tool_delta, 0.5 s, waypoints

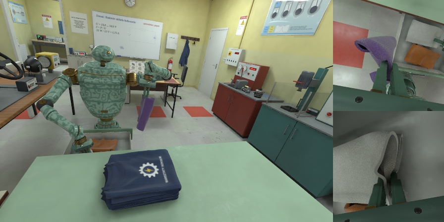R -442 786 808, 38 92 -10, -90 35 -24, 11. L -104 369 1015, -5 99 -15, -96 -9 -27, 8. Base. Camera 1459, 5 41 91, 99 -13 0

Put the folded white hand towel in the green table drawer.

R501503499496500499515 L500500500500500500497 B500500500
